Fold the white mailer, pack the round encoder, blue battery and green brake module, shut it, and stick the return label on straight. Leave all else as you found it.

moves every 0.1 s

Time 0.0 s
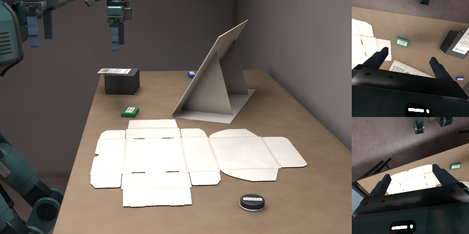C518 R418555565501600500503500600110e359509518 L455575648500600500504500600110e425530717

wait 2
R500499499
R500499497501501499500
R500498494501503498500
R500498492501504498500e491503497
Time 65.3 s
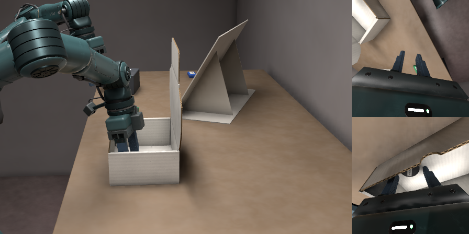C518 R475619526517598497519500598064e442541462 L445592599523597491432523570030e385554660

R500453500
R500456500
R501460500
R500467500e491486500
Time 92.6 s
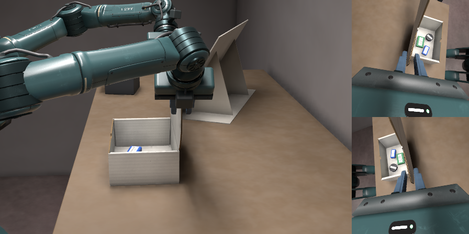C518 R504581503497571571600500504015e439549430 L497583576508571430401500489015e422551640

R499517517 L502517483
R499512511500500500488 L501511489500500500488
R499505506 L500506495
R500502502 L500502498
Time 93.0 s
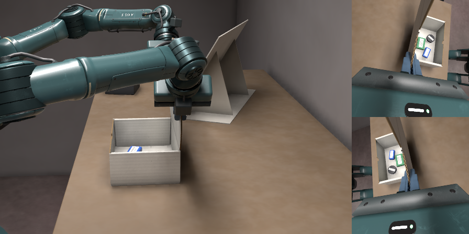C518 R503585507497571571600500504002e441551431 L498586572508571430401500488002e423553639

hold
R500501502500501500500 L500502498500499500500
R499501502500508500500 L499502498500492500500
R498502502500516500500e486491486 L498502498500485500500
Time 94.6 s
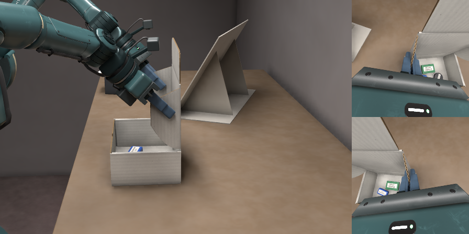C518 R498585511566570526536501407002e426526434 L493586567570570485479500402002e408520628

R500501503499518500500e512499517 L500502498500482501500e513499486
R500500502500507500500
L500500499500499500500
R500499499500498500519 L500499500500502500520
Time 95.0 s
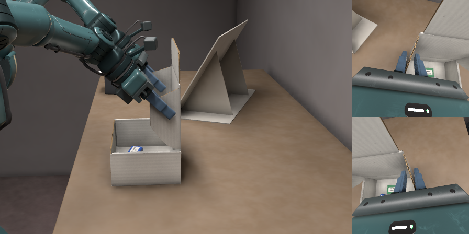C518 R498585512569570515521500402020e429526438 L493587567571571496495500400020e411520624

R497497496499486501500 L496496503500514500500e494517528
R493492491499473501517 L492491507500527501517e489537552
R490485486500468501500 L488486513500532501500e482544555
R489481482500469501506e486540455 L487481517500531500506e480546547
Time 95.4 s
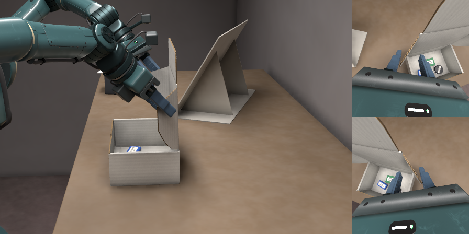C518 R495580507558571539556500417051e424532425 L489582571564571470458500409051e406532641

R492479479500469500500e493549461 L488479520500531499500e485548538
R497481476500469500500e496542473 L493481524501531500500e491542526
R505490480503469500500 L501490521498531499500
R514504488507469499500 L512504514494531497500
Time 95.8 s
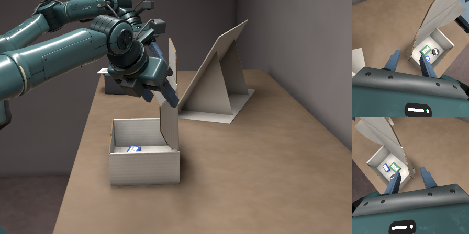C518 R494574498539570560583501445052e422550413 L487576579548570447426499433052e402550653

R522515494509470498500 L521514510491530495500
R523518496510471497500 L523517509490529495500
R522517495511471497500 L522516509491529495500
R522517494511471497500 L521516509491529495500
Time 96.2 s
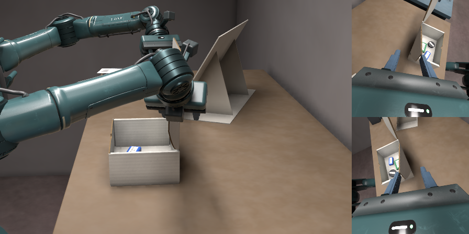C518 R505581495505557582600503492052e433561418 L497583584518557420403498477052e413562650

R516514501511477497500 L517514501491523495500
R505507517509489498500 L508507485491511497500
R494501526506497499500 L498500474493502498500
R486499525505500500500 L490499474496500499500
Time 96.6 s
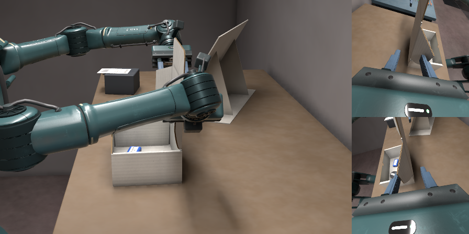C518 R506584502493546588600500508052e441568426 L499585577507546412400500492052e423568643

R484500521504501500500e493500491 L488500476497500499500e493500506
R484500521503501500500 L487501476497500500500
R485499523503500500493 L489500474497499500493
R489500525 L493500473
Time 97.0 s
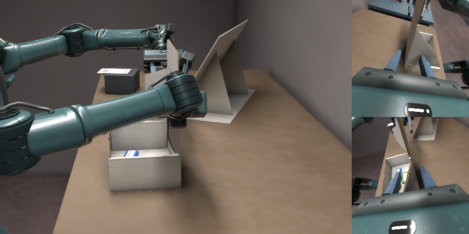C518 R499584512493542590600500507046e439568424 L494586566508543410400500491045e421569645

R493501521 L496500478
R496502512 L499501488
R498501505
R499501502
hold
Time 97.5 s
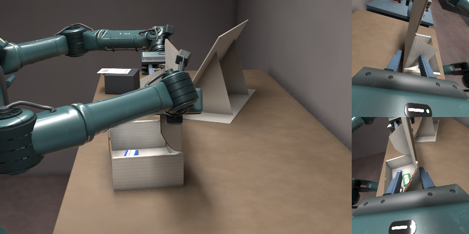C518 R498584516494542590600500507046e440568424 L494586562508543410400500492045e422569645

hold
hold
R500501512500500500493 L503500489500500500493
R501501521500500500490 L505500480500500500482
R502501518500499500490 L506500484
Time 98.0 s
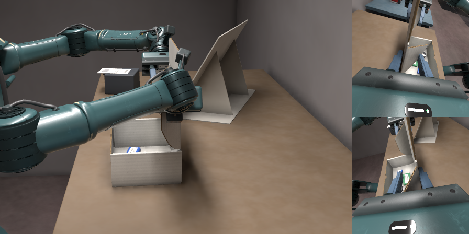C518 R498583520494542591600500507038e442568426 L494585558507542410400500492036e424568643

R504502509500499500490 L507501494500500500480
R505502504500500501490 L507500499
R506503503500500501477 L507500500500500500488
R506503502 L507500501
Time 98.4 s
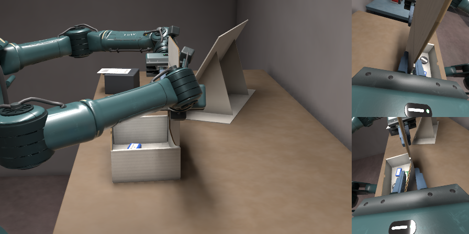C518 R501583522494542591600500506021e443568429 L497586556507543410400500492011e426569640

R505503503 L506501500
hold
L503500498500498500496
L503501498500498500504
hold
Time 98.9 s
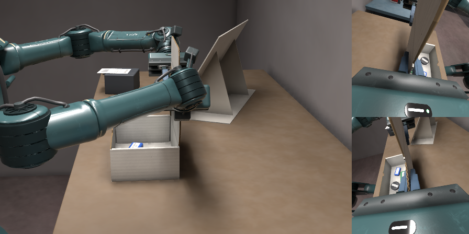C518 R503583521495542591600500506004e444568430 L498586557506543410400500493011e427569639

hold
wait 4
L502501498500498499510
L501501498500498499507
L499501498500498500520
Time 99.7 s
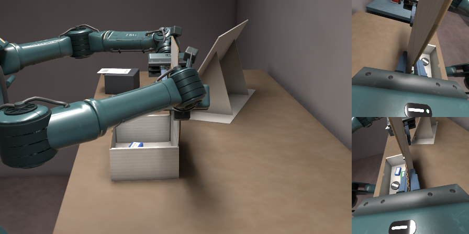C518 R502583522494542591600500506004e444568430 L498586556507542410400500492018e427569639

L496500501
L494500505500500500525
L492500513e491497509
L491500521500500500518
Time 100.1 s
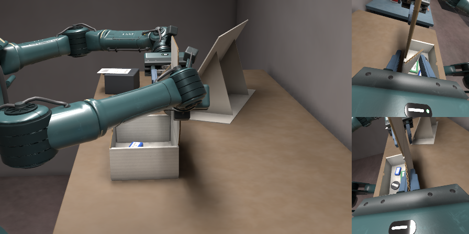C518 R502584522494542591600500507003e444568430 L495586560507543410400500492052e424568642

L492500530501499500500
L493500533502500500500
L496499520
R500501500
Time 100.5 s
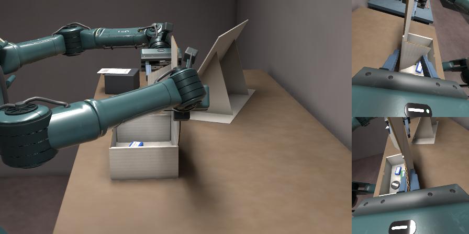C518 R502584522494542591600500507003e444568430 L493585570507544411400500492058e419568647

L500500500
hold
R500500500 L500500499500500500488
L502501496499500500500
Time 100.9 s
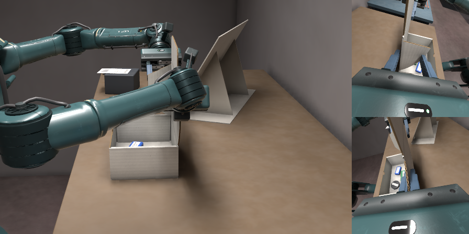C518 R502584522494542591600500507003e444568430 L493585570507544411400500492048e419568647

L503501492498501500486
L504501486
L504501482499500500489
L505500487
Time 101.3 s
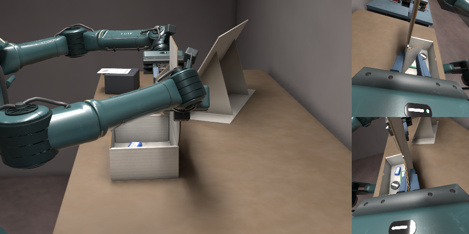C518 R502584522494542591600500507003e444568430 L494586565507542410400500493031e422569645

L505500494500500500485
L507500499
R500500500500500500511 L506500500500500500490
L506500500500500500484
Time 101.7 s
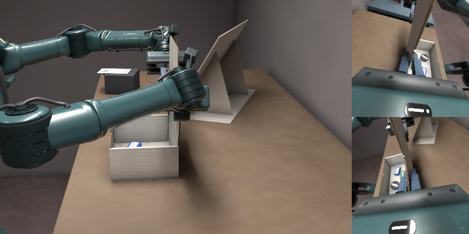C518 R502584522494542591600500507011e444568430 L497586564506542410400500493008e424569643

R500500500499500500505 L505500500
R501502494491501499500
R502503487482502499500
R502503483478502499500
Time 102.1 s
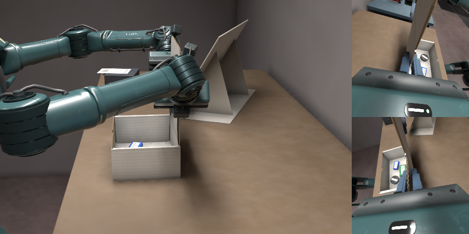C518 R502585519496557582600500505012e444564431 L498586564506542410400500493007e425569642

R502503482477503499488
R502502487485502499500
hold
R501501496498500500500
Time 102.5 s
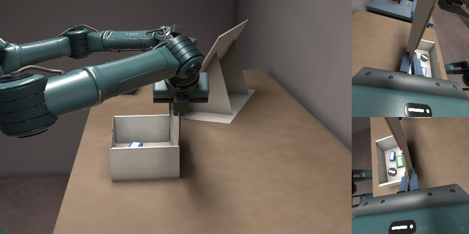C518 R503585515498570572600500503002e444557433 L498586563506542409400500494007e425569641

R500501497498501500500
R499501498498507500500
R498502498498515500500
R496502498498521500500
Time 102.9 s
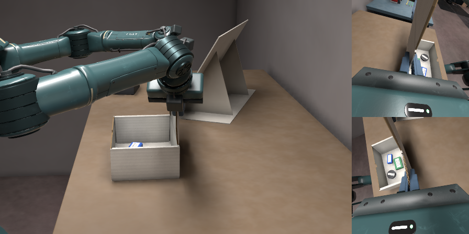C518 R502585515509569571599500488002e441556430 L498586563505542409400500494007e425569641

R495502498498525500500e481481484
R495501499497527500500
R495501500497528501500
R495502500498528501500
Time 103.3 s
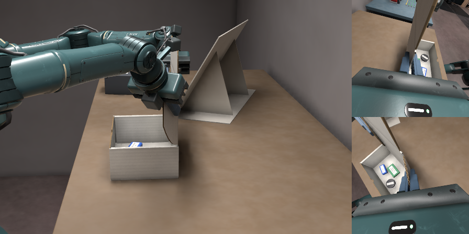C518 R501585516533570564589500454002e434547424 L498586563505542409400500495007e425569641

R495502500498528501500
R496501501498528501500
R496501502498528501500e495468522
R496501503498528501500e500474526
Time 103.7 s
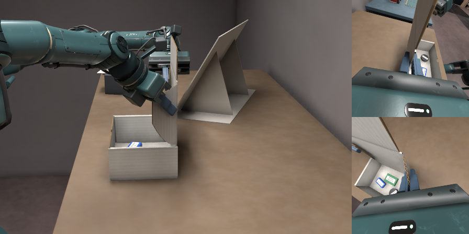C518 R499585517558570543559501419002e429533430 L497586563504542409400500495007e425569641

R497501503498529501500
R497500504498528501500
R498500504499526501518
R498500502499517500500
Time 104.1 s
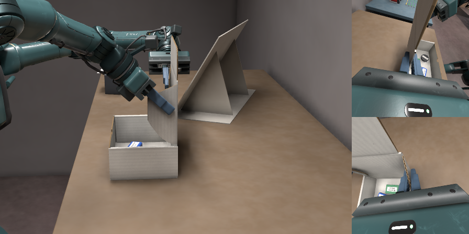C518 R498585518569570519526501403006e431524443 L498586564505542409400499495007e425569641

R498500502
R499500501500501501500 L501500499
R499500500500499501520
R495494496500488501500
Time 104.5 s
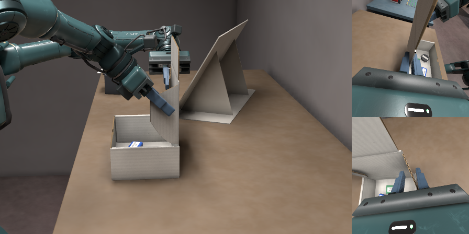C518 R497585519569571516523500403034e431523446 L498586564505542409400500494007e425569642

R490487490500475501517e485512458
R486481483500469501500e481523446
R485476479500468501506e485539443
R489476476500469500500e491549451
